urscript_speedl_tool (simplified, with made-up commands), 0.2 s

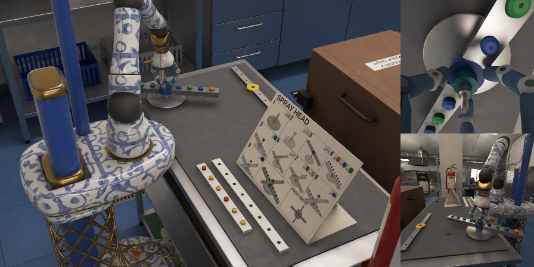R -145 1114 1785, 6 100 0, 12 -1 99, 47, tips 0 -32 146, 27 16 146, -27 15 146. Base. Camera 1206, 0 61 79, 100 0 0

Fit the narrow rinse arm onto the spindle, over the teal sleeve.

speedl(in_tool([-0.007, -0.002, -0.118, 0.00, 0.00, 0.00]), a=5)
rq_move(170)
set_thumb([0.000, 0.000, 0.000])
set_index([0.000, 0.000, 0.000])
set_middle([0.000, 0.000, 0.000])
set_base([0.000, 0.000, 0.00])
